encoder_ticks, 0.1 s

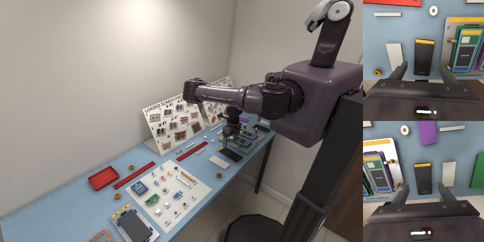R joints 85 65 -107 104 -69 -7 -64, 427 -323 90, 0 1 -100, 20 -98 0, 76. L joints 86 26 -111 114 -71 -13 3, 353 69 90, 0 0 -100, 12 -99 0, 84. Torso joints 846. Base. Camera -250 796 774, 72 -47 -51, -55 -83 -1
3010,2788,835,3230,1262,1965,1319,76,3023,2346,790,3343,1246,1902,2080,84,846,0,0,2048

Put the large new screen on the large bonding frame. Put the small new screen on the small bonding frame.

2991,2778,829,3212,1284,1958,1311,76,3008,2342,779,3325,1260,1890,2060,84,846,0,0,2048
